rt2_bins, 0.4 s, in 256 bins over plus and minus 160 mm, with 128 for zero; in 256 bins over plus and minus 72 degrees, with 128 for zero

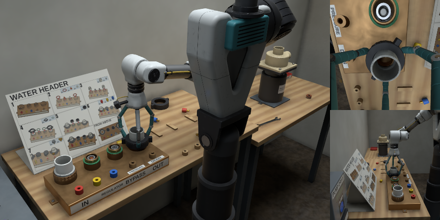R 373 37 81, 0 0 -100, 85 -52 0, 84, tips 0 -48 199, 43 23 199, -41 26 199. Base. Camera -527 676 787, 67 -58 -47, -65 -76 1

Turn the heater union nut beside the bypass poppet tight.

0 128 128 133 128 128 128 126 128 117 129 143 135 130 117 139 130 128 128 128
